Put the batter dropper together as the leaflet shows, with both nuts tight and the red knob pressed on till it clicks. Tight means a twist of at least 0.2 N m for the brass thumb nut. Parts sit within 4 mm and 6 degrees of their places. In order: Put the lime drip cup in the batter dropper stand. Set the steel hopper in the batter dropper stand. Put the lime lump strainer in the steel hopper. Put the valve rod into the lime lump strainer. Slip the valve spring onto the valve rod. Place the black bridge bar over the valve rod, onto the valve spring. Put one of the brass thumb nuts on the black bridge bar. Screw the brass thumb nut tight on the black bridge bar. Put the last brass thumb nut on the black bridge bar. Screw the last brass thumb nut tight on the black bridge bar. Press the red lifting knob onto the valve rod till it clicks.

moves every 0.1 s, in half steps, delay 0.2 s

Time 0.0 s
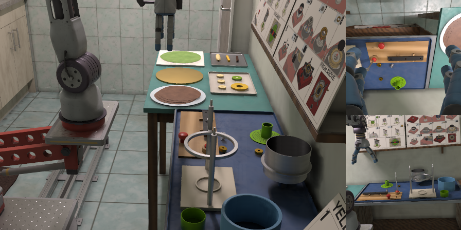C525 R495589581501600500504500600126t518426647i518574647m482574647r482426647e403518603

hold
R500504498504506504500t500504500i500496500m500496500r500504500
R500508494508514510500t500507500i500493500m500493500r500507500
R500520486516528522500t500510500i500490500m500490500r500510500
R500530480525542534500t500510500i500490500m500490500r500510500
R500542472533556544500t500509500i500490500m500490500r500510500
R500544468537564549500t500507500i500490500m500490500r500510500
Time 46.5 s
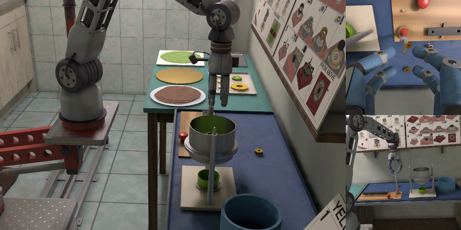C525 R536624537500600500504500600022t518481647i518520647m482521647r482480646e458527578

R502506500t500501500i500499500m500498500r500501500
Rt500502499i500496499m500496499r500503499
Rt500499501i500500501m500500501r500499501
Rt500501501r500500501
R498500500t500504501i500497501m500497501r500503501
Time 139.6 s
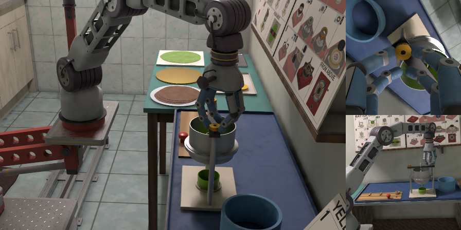C525 R530608471500600500419500559021t519482647i518518647m482510644r482491644e468548542

R482498502500380498500t500499500i500501500m500502500r500498500
R480500498500378500500t500497500i500502500m500504500r500496500
R482500494500376500500t500497500i500503500m500504501r500495501
R484498490500376500500t500498500i500503500m500503501
R486500488500376500500i500501500m500505501r500495501
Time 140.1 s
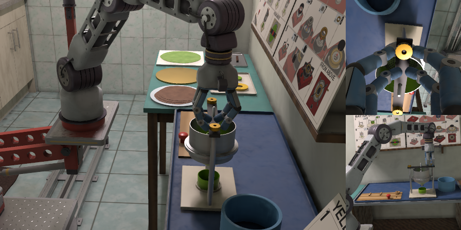C525 R526608472501600500408501460028t519478646i518522647m482512643r482488643e465545544

R488502486500376500500m500506502r500494502
R492502482500376500500m500507502r500493502
R496500480500376500500t500499500m500506502r500494502
R500498480500376500500
R504500482502378500500m500503501r500497501
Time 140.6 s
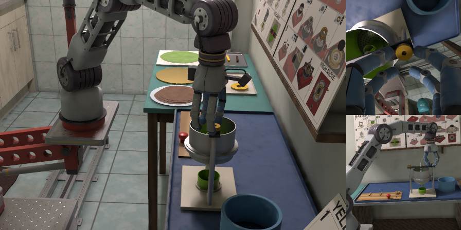C525 R523608468501600500485500401030t519478646i518523647m482519646r482481645e464547541

R510502484502378500500
R512500486500376498500
R514500490500376498500
R516500492500376500500
R520502496500376500500
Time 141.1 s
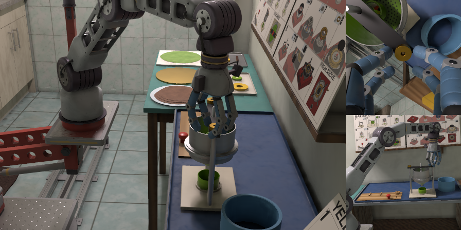C525 R525608464501600500582499443030t519477646i518523647m482522647r482477647e466551537

R520500500500376500500
R518500504500376498500
R516500510500376498500
R514500514500376500500
R512500516500376500500
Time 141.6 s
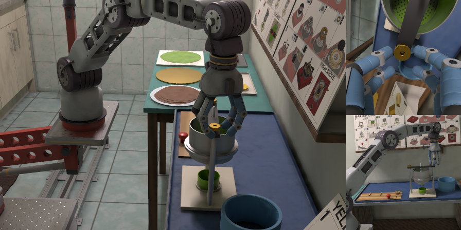C525 R530608464501600500587499550030t519477646i518523647m482522647r482477647e470555536

R508500516500378500500
R504498518500378498500
R500500520500376498500
R496500516500384498500
R496500510500426500500
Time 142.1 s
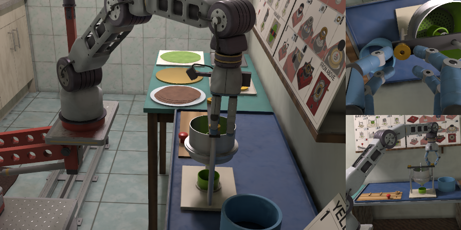C525 R532608468501600500482500598030t519477646i518523647m482522647r482477647e470552539

R500500504500472500500
hold
hold
R500500498500504500500t500501500i500498500m500498500r500502500
R500500498500506500500t500505500i500494500m500495500r500505500
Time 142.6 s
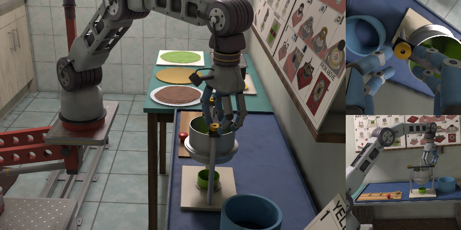C525 R532608470501600500451500587030t519477646i518523647m482522647r482477647e469551540

R502500498500510500500m500495500
R502500496500520500500t500505500i500495500m500496500r500505500
R504500492500558500500t500502499i500495498m500496499r500504499
R502502486500598502500t500506498i500489496m500491497r500509497
R500502482500618502500t500509496i500485494m500487495r500512495
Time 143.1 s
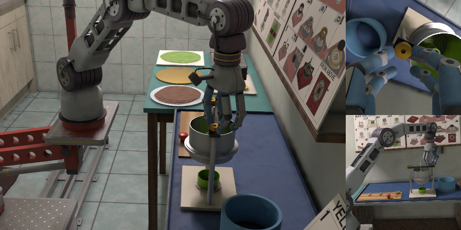C525 R532608469501600500463500593022t519481647i518519647m482517647r482483647e470552539

R496500480500622500500t500511496i500485494m500487495r500512495
R492500482500624500500t500512495i500484493m500490495r500510495
R488500484500624500500r500506497
R486500488500624502500i500485494m500496498r500505498
R484500492500624502500
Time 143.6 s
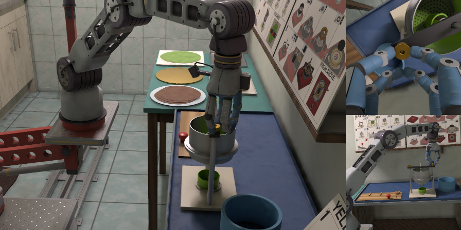C525 R531608465501600500564499577019t518482646i518516646m482506642r482493642e470555536

R482500496500624500500
R482498500500622500500
R482500506500622500500
R484500510500624500500
R486498514500624500500
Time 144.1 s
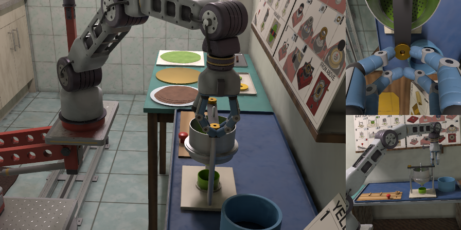C525 R526608463500600500594500466019t518482646i518516646m482506642r482494642e467553536

R490500516500624500500
R492500520500622500500
R498500522500622500500
R502498522500624500500
R506500522500624500500i499483494m500495498
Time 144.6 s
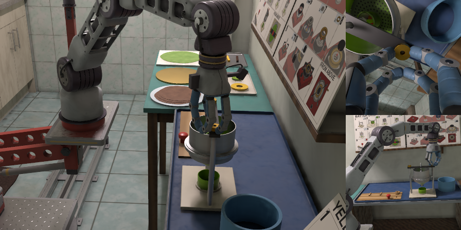C525 R523608466500600500522500402019t518482646i518517646m482506642r482494642e464547541

R510500520500622500500
R514498518500622500500
R518498514500624500500
R520500510500624500500
R522500506500622500500
